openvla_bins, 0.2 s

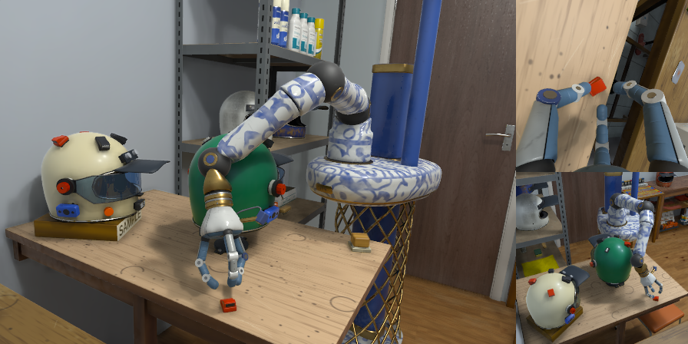R -62 221 736, 14 95 -27, -62 -13 -77, 38, tips 0 -27 147, 24 14 147, -23 14 147. Base. Camera 429, 5 -98 -21

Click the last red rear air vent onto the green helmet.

129 137 126 127 138 130 69 128 128 128 128 128 128 128 128 128 128 128 128
